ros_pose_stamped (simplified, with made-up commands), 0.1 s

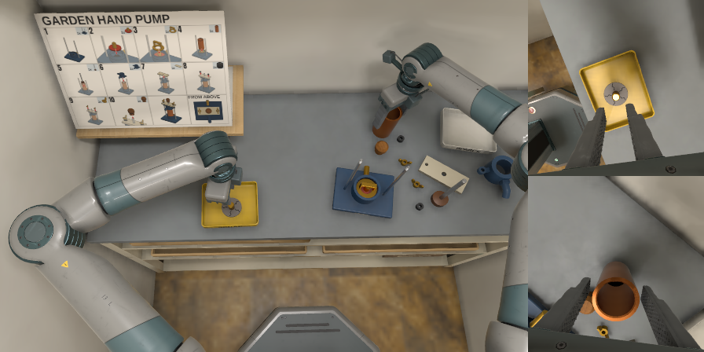R 769 -213 882, 0 0 -100, 47 -88 0, 78. L 530 253 936, 0 0 -100, 98 -18 0, 32. Base. Camera 208 165 1916, 35 -1 -94, -2 -100 0
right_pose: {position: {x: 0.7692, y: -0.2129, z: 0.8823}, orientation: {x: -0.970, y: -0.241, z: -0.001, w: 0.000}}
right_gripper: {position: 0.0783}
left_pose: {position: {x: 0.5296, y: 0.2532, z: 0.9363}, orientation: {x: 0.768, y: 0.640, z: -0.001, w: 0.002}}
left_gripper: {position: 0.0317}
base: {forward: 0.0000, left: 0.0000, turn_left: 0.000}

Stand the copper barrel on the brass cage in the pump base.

right_pose: {position: {x: 0.7693, y: -0.2124, z: 0.8824}, orientation: {x: -0.970, y: -0.241, z: -0.001, w: 0.000}}
right_gripper: {position: 0.0413}
left_pose: {position: {x: 0.5296, y: 0.2532, z: 0.9363}, orientation: {x: 0.768, y: 0.640, z: 0.000, w: 0.001}}
